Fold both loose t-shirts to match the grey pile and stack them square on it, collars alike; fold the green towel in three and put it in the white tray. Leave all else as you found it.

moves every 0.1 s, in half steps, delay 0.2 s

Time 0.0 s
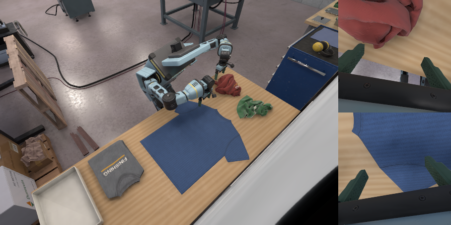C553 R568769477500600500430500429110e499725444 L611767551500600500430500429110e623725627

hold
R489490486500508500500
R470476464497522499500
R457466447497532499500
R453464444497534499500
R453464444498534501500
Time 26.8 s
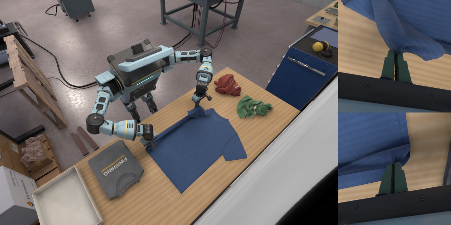C553 R460788394491599511421500438003e390708390 L553770470495600506421500438004e572707544

R510516486510500508500 L530540465504500502500
R510518486509500506500 L530544465504500502500
R512518485510500508500 L530546465504500502500e491520456
R512518485508500509500 L528546466504500502500e488516455
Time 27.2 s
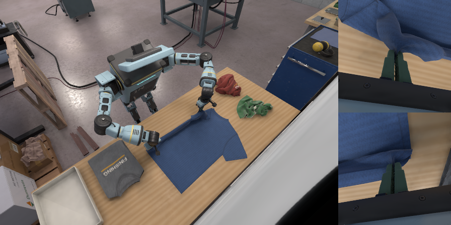C553 R463790390483596521421500438003e400711390 L560776461493599509421500438004e571710534

R510518486508500509500 L528544466504500502500
R511516488509500506500 L528544466504500502500
R510518486509500506500 L528546466504500502500
R510516486510500508500 L528544466504500502500
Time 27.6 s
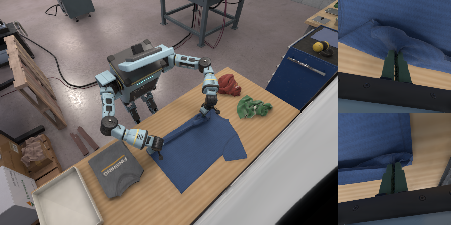C553 R466794387477593528421499438003e408715391 L566785454490599512421500438004e568715524

R510516486510498508500 L528544466504500502500
R511518488510498508500 L530544465504500502500
R510514489506500506500 L523534473
R504508495502500503500 L511516488
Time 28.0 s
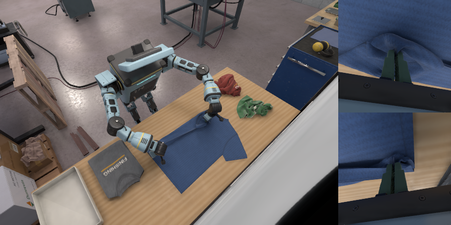C553 R468797384472590535422500438003e416721393 L572795446487598516421500438004e563722512

L503502498
hold
hold
hold
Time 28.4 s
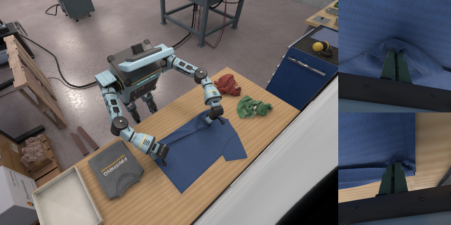C553 R469799383470588537422500438003e420724395 L574798443487598516421500438004e559726506

R500500500500500500537 L502500499500500500536
R501498497 L503500498
R504498495502500499500 L502500496501498502500
R506498494 L503498493
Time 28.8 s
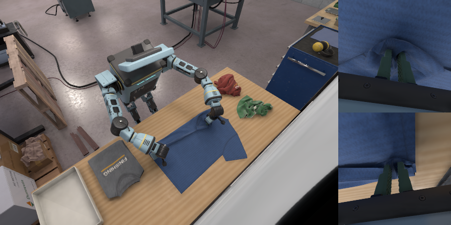C553 R469799383470588537422500438020e420724395 L574798443487598516421500438021e559726506

R506498494 L503496493
R506492494496500498500 L504492495
R506486494492500495500 L504486495
R506474491486502490500 L502476496498500497500
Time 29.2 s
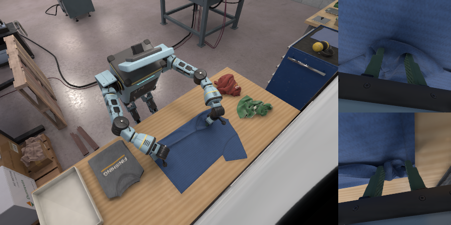C553 R470798382471588537422500438040e422724395 L575797442486598516422500438040e558726505

R505466490483502485500 L502468496494500494500
R506460491480500484500 L503464498493500493500
R506460491480500484500e460452490 L503462498491500494500
R510458489477500482500e459452491 L504460495486500490500e520464532
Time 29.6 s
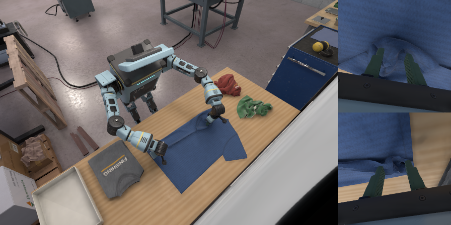C553 R471792380479594527421500438040e416719393 L576792441489598514422500438040e559724506

R509456485474500478500 L504458495483500485500
R509454485473500477500 L500454496480500484500
R509454485473500479500 L500454496479500485500
R510454486473500479500 L502454496478500483500
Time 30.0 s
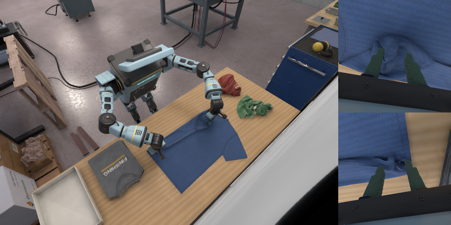C553 R473783377493599510421500438040e407709391 L576783440498600503422501438040e563716513

R510454486473500479500 L502452496479500482500
R509454485474500478500 L500452496480500484500
R509456485474500478500 L500454496481500486500e508470535
R506472491484500486500e479478504 L501472497487500491500
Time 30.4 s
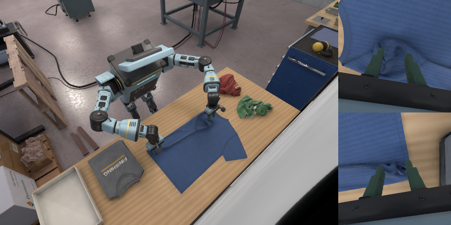C553 R475773374508599489422500438040e398702391 L576773440510599487422500438040e567710523

Re492488503 L500490500495500496500
L502502499
hold
B501500500
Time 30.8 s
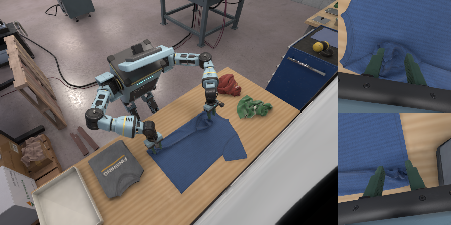C553 R476768373516597480422500438040e393698392 L576768440516597480422500438040e568706527

B508500500
R500500500 B522500499
B537500499
B549500499
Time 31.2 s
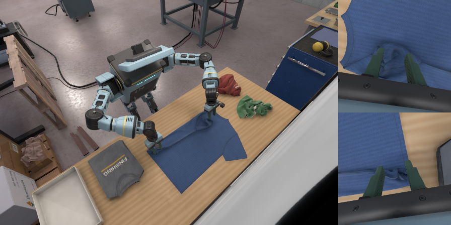C553 R477767372516597480422500438040e394698391 L577767438516597480422500438040e569706526

B556500499
B558500499
B554500499
B546500499
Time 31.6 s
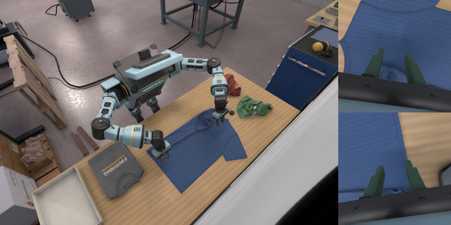C553 R490768354516597480421500438040e405698376 L591768420516597480422500438040e581706511

B534499499
B520499499
hold
L494494506
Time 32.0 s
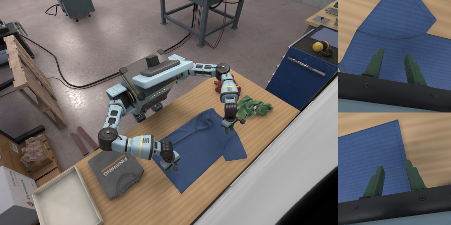C553 R502769339515597480421500438040e417698360 L603769405516597480421500438040e594706495

hold
hold
hold
hold
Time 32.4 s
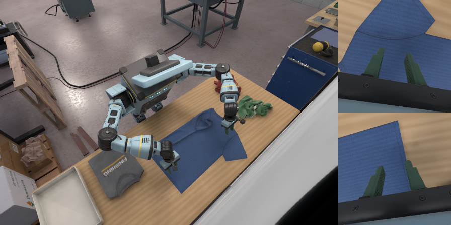C553 R501768340516597480421500439040e418698359 L602768406516597480421500438040e595706493

hold
hold
hold
R514522484504500502500 L524524471495500496500
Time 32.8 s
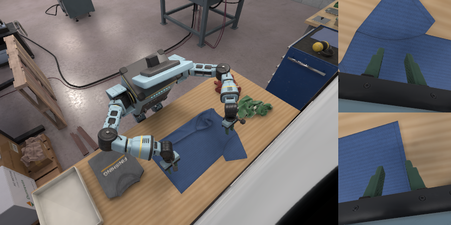C553 R501768339516597480421500439040e418698359 L602768405516597480421500438040e595706493

R527544471505500504500 L546546442489500490500
R534558464506500506500 L558558430486500490500
R534554464505498504500 L559554429485500488500
R532552465507498503500 L558554430485500488500e474540441
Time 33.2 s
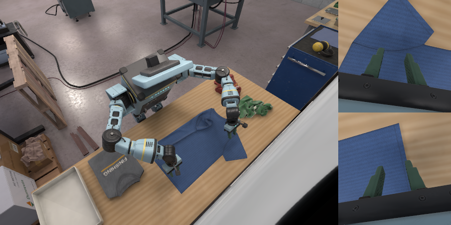C553 R505774335514598483421500439040e423701358 L608774397519595475421500438040e594710489

R531552466507500503500 L556554431485500488500
R528550466505500504500 L555550434485500488500
R527548468505500504500 L550550437487500487500
R521540477504500502500 L536542456489500490500
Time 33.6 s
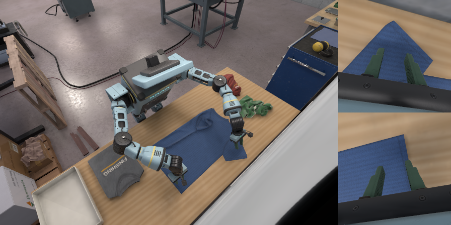C553 R511786327511599488421501438040e434710359 L620785382526590466421499438040e588719476

R511536488502500503500 L518534477494500494500
R506530494 L511528491
R505530497501500502500 L505528492496500498500
R504532495 L506530494496500498500
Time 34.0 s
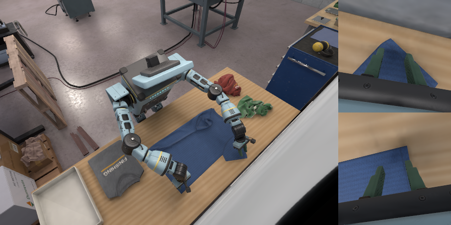C553 R515794323508599490422500438040e444718361 L626794374531586460421500438040e580729466

R504532495503500501500 L506528494498500497500
R502520496 L504520495
R500508500 L501508497499500498500
R500500500
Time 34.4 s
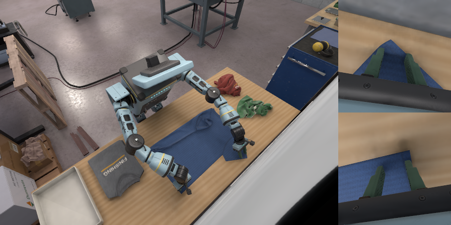C553 R516801322507599492421500438040e448722362 L628800373532585459421500438040e576734463

hold
hold
R500504500 L502502499
R500506500 L502504499
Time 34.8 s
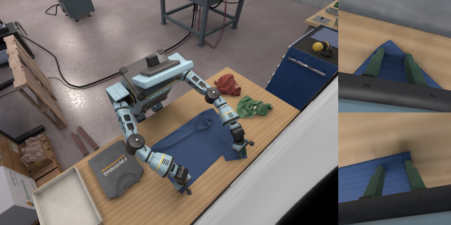C553 R516801322507599492421501438040e448723363 L628800373533585458421500438040e576734462

R500506500 L501506497
R500506500 L501506497
R502506499
R502506499
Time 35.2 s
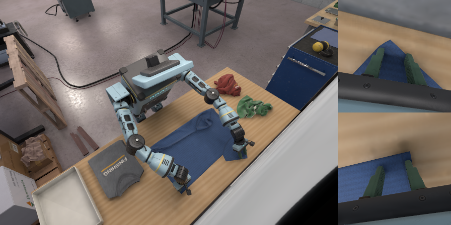C553 R516802322507599492421501438040e448724363 L628801372533585458421500438040e574735461

R502506499 L502506499
R501508497
hold
hold
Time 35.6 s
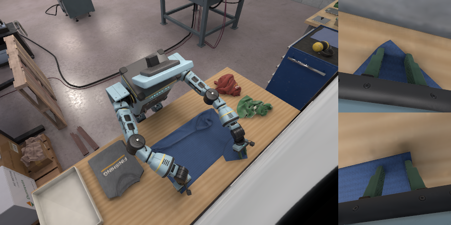C553 R516803322507599492422500438040e449724363 L628801372533585458421500438040e573735460

L500508500
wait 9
R502508499500500500490 L500508500500500500490
R502508499500500500490 L502508499500500500490
R502508499500500500490 L502508499503500501490
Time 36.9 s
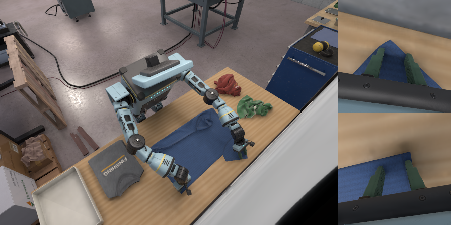C553 R516803322507599492422500438040e449725363 L628801372533585458421500438040e573736460

R500508500500500500490 L500508500503500501490
R500508500502500499490 L498508501501500502490
R499508498503500501490 L501508502500500500490
R499506498501500502491 L501508502500500500491
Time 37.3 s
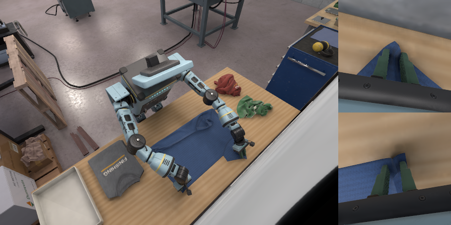C553 R516803322507599491422500438021e449725363 L628801372533585458421500438021e572736459

R500508500500500500494 L500510500503500501495
L501508502503500501495
R500508500
hold
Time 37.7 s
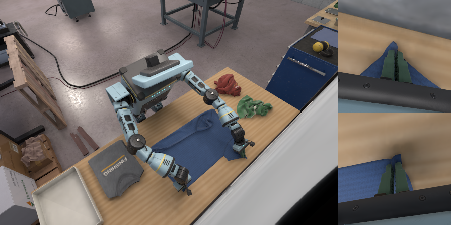C553 R516803322507599492422500438005e449725363 L628801372533585458421500438004e572736460

L500510500
R500508500500500500490 L500510500500500500490
L501508502
hold
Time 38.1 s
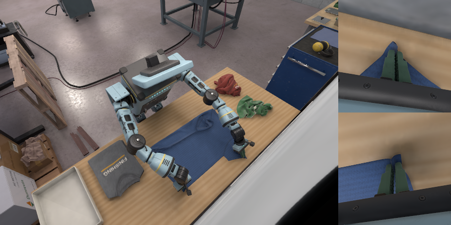C553 R516803322507599492422500438005e449725363 L628801372533585458421500438004e572736459

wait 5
L501510502
hold
hold
hold
L501508502
hold
hold
hold
R497500502 L493500511503498501500
